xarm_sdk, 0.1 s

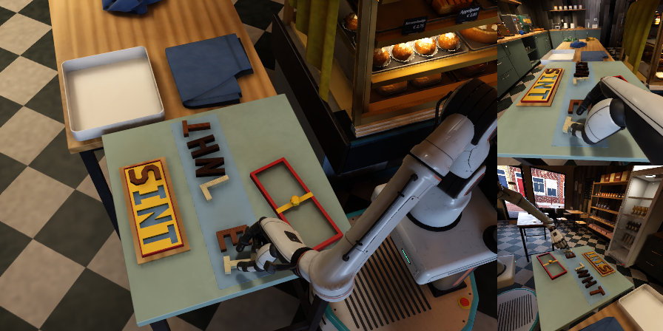R 631 20 920, 57 -17 -81, -26 -97 2, 11, tips 21 43 177, 22 89 178, 9 62 105, -14 57 94, -30 56 84. Base. Camera 783 479 1995, -19 -54 -82, -95 31 2
arm.set_servo_cartesian([630.9, 19.7, 919.9, 178.4, -36.1, -14.0])
arm.set_gripper_position(68)
arm.move_thumb(20.9, 43.2, 176.7)
arm.move_index(21.7, 89.0, 178.4)
arm.move_middle(9.1, 61.8, 105.1)
arm.move_ring(-14.1, 56.9, 93.6)
arm.move_little(-30.2, 55.5, 84.2)
base.move(0.0, 0.0, 0.0)

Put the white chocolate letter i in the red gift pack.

arm.set_servo_cartesian([629.4, 20.1, 908.7, 178.4, -36.1, -14.0])
arm.set_gripper_position(70)
arm.move_thumb(20.8, 43.1, 176.7)
arm.move_index(21.4, 89.3, 178.4)
arm.move_middle(8.9, 62.0, 104.9)
arm.move_ring(-14.2, 57.1, 93.4)
arm.move_little(-30.1, 55.8, 84.3)
